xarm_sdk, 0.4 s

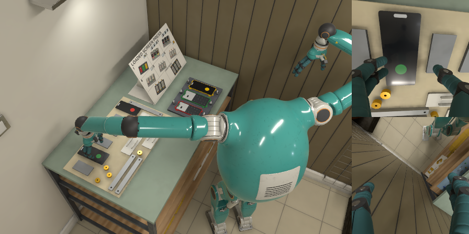R 267 -350 1153, 0 0 -100, 0 100 0, 126, tips 0 -75 146, 12 74 147, -12 74 147. L 258 758 852, 6 -6 -100, 76 -64 8, 81, tips 0 50 146, 12 -48 147, -12 -48 147. Base. Camera -711 571 2262, 60 -15 -79, -23 -97 0
right.set_servo_cartesian([267.3, -350.1, 1152.9, -180.0, 0.0, -180.0])
right.set_gripper_position(850)
right.move_thumb(0.0, -74.9, 145.6)
right.move_index(11.5, 73.6, 146.7)
right.move_middle(-11.5, 73.6, 146.7)
left.set_servo_cartesian([258.1, 758.2, 851.7, 175.2, 0.7, 49.6])
left.set_gripper_position(545)
left.move_thumb(0.0, 49.7, 145.6)
left.move_index(11.5, -48.5, 146.6)
left.move_middle(-11.5, -48.2, 146.7)
base.move(0.0, 0.0, 0.0)

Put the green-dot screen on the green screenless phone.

right.set_servo_cartesian([267.3, -350.1, 1153.0, -180.0, 0.0, -180.0])
left.set_servo_cartesian([245.0, 769.4, 851.5, 179.9, 0.9, 49.7])
left.set_gripper_position(546)
left.move_thumb(0.0, 49.4, 145.6)
left.move_index(11.5, -48.4, 146.8)
left.move_middle(-11.5, -48.3, 146.9)
